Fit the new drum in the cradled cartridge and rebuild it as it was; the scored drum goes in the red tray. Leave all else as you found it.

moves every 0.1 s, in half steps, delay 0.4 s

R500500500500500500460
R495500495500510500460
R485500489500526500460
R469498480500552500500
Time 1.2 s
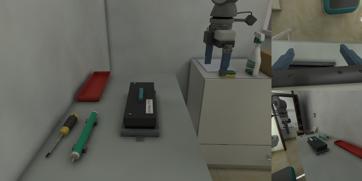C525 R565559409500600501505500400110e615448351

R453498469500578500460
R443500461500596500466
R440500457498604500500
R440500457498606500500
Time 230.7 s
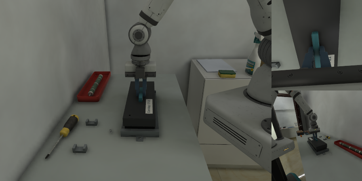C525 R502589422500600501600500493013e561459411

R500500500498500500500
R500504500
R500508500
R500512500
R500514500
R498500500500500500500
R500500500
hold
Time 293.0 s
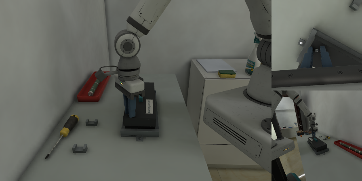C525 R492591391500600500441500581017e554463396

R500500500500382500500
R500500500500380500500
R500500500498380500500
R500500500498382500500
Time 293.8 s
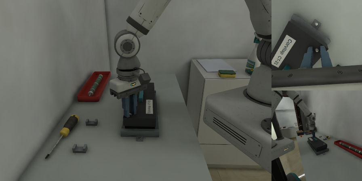C525 R492591391500600500421500438017e554463396

R500500500500380500500
R500500500500380500500
R500500500500382500500
R500500500500382500500
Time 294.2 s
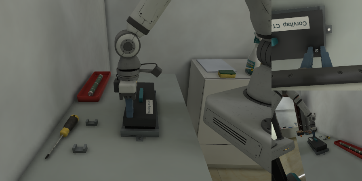C525 R492591391500600500494500400017e554463396

R500500500498382500500
R500500500498382500500
R500500500500380500500
R500500500500380502500
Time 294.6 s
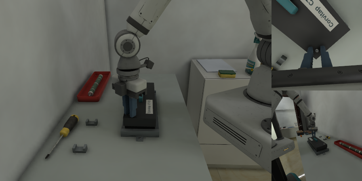C525 R492591391500600500578500438017e554463396

R500500500500382502500
R500500500500382500500
R500500500500384500500
R500500500498396500500
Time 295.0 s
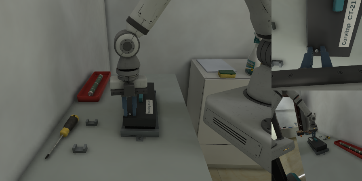C525 R492591391500600500600500507017e554463396

R502500500498414500483
R500500500500448500500
hold
hold
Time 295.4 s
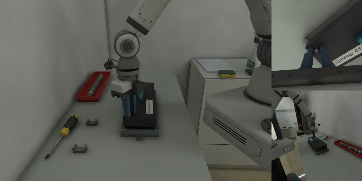C525 R492591391500600500552500586017e554463396

R500500500500508500500
R500500500500546500500
R500500500500590500500
R500500500500614500500
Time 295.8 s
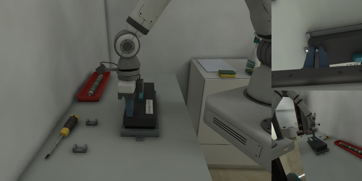C525 R492591391500600500513500599008e554463396

R500500500500618500500
R500500500500618500500
R500500500500620500500
R500500500500620498500
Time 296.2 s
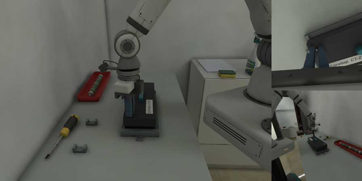C525 R492591391500600500544500590008e554463396

R500500500500618498500
R500500500502618498500
R500500500502618498500
R500500500500618500500
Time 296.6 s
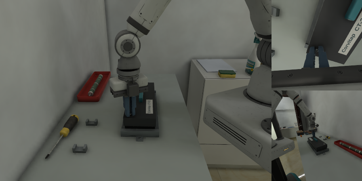C525 R492591391500600500596501526008e554463396

R500500500500620500500
R500500500500620500500
R500500500500618498500
R500500500500618500500
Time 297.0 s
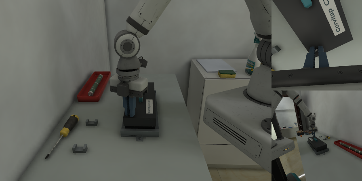C525 R492591391500600500589500454008e554463396

R500500500500618500500
R500500500500620500500
R500500500500620498500
R500500500500618498500
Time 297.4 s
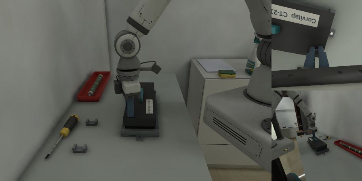C525 R492591391500600500513500401008e554463396

R500500500500618500500
R500500500500620500500
R500500500500620500500
R500500500500618500500
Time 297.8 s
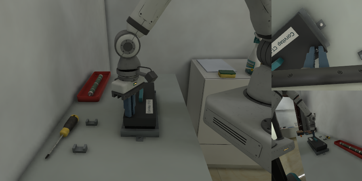C525 R492591391500600500434500425008e554463396

R500500500500618498500
R500500500500618498500
R500500500500618500500
R500502500500606500500
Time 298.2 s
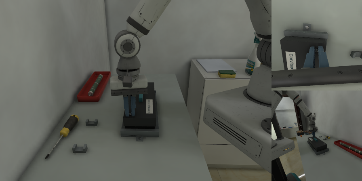C525 R492591391500600500401500490008e554463396

R500500500500586500500
R500500500500550500500
R500500500500520500500
hold
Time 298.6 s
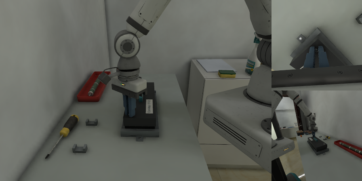C525 R492591391500600500434500575008e554463396

hold
R500500500500500500512
hold
hold
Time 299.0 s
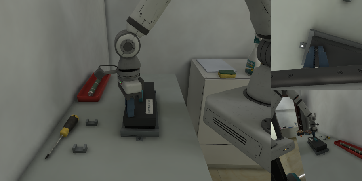C525 R492591391500600500469500595008e554463396

hold
hold
hold
R500498500
R500486500
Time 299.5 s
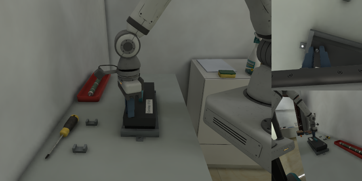C525 R492591391500600500470500595017e554463396

R494468501498496500530
R463456510490478502500
R426456519483456506500
R391472526476438511500
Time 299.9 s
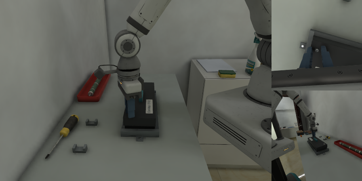C525 R492591391500600500470500595020e554463396

R375488528473428516500
R370498531471424520500
R368500531472424524500
R371506530473426530500
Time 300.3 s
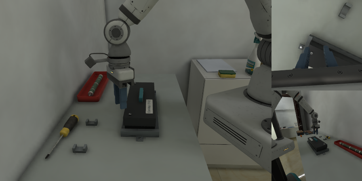C525 R482583393498600492450506586037e555463399

R383518528476434531500
R420548520484456522500
R457572511492476512500
R486570501497490507500
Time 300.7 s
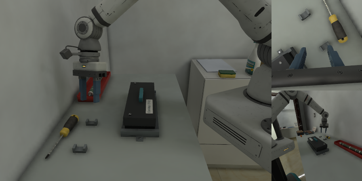C525 R458582399495596473416511553050e540476408

R496552499
R502528500
hold
hold
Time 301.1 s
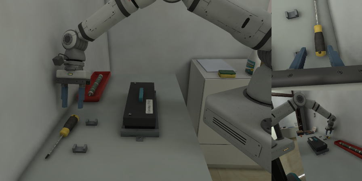C525 R441591403493591459402502520050e527495415

hold
hold
R498510500
R496522499
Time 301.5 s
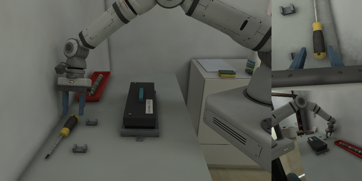C525 R440598403492591458402500519050e525499415

R496534499
R498538500
R498532500500502500500
R500526500
R500514500
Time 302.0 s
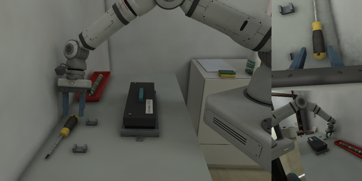C525 R440600403492591458402500519050e525500415

hold
R500500500
R500500500500500500460
R500500500500500500460
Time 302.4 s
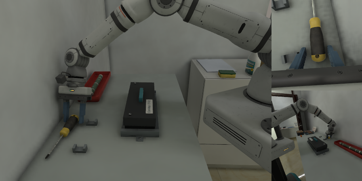C525 R439607403492591458402500520050e523504416

R500500500500500500460
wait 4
R500498500500500500460
R500498500500500500464
hold
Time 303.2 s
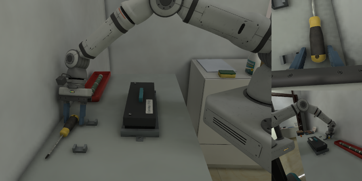C525 R439607403492591458402500520050e522505416

hold
hold
R502484500506500499500
R506464501514500497500
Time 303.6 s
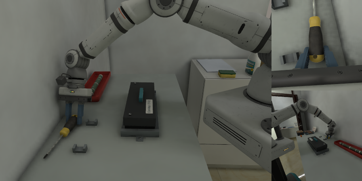C525 R439607403492591459402500520033e522505416

R514432497527500494500
R522408498539498492500
R527388494549498490500
R533382493553500489500
R538386486557500488500
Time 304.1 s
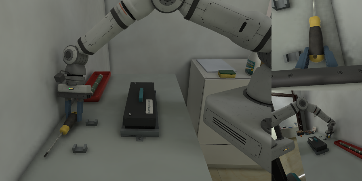C525 R440604403493593463402500520033e524502414

R543394481561500488500
R545410472563500487500
R548424466563500487500
R549434461563500487500
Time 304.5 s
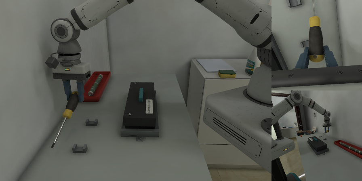C525 R446580402500600499402500519033e531487404

R548440457565500487500
R550462453565500487500
R550488447563500487500
R546518446561500488500
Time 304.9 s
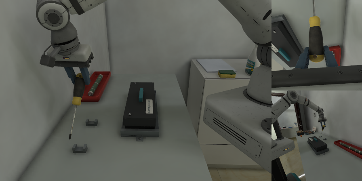C525 R455562396508591542402500519033e537480389

R540534447555500489500
R527538462539500492500
R514532477522500496500
R507518493
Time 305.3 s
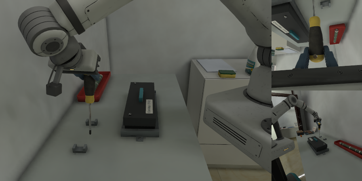C525 R465556386515562577402500519033e538484374

hold
hold
hold
R500508502496500501508
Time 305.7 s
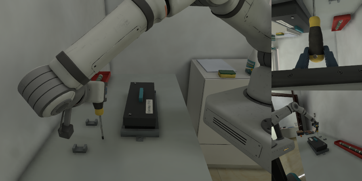C525 R470563379517541590402500519033e535496363

R500516502490500502500
R500518502476500505500
R500522502460500506500
R501522504450500506500
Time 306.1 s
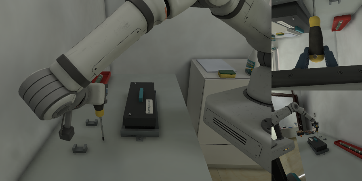C525 R470564378517541589402500519033e535496362

R502520502448500507508
R500518500448502507500
R500514500449502508500
R502512500449500508500
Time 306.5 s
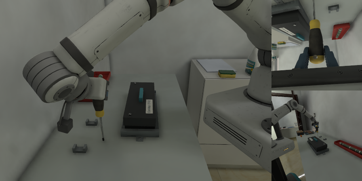C525 R470565379515554583402499519034e537491365

R502512500449500508500
R502510498449500508500
R500510498449500508500
R500510498449500508500
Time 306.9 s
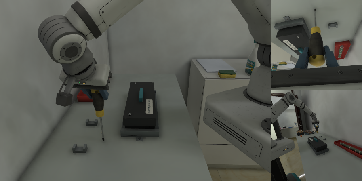C525 R470567379510583555402499520034e542479374

R500510500453500508500
R500510500462500506500
R500510502472500504500
R500510500484500501500
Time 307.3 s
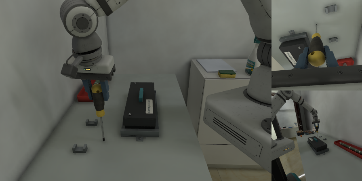C525 R470569379504597522402499519034e548470384

R502508500494500499508
hold
hold
hold
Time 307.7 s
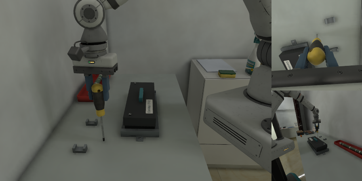C525 R470569379499600499402499519033e551466392

hold
R500488500500500498490
R500462500
R500418500
R502392500
R500404500
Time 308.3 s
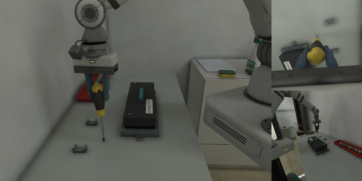C525 R470570379499600496402500519033e552465393

R500436500
R498470500
R500488500
hold
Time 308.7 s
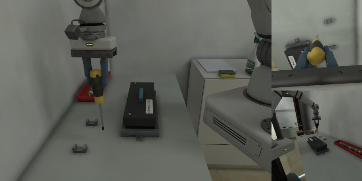C525 R471555378499600496402500520033e557462393

hold
R503500504500478502500
R507498505500454502500
R514496507501422504500
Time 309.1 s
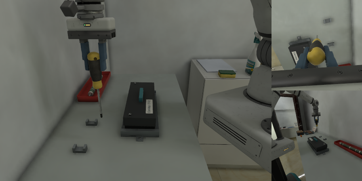C525 R470547379500600496402500520033e559460394

R518498509501398506500
R522498510503384505500
R522496510503380505500
R520498510503378504500
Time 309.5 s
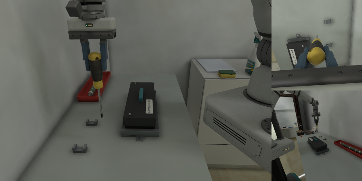C525 R471547379499600496400500504033e560460394

R520496510503380504500
R520498510503380504500
R522498510503378504500
R520496510503378504500
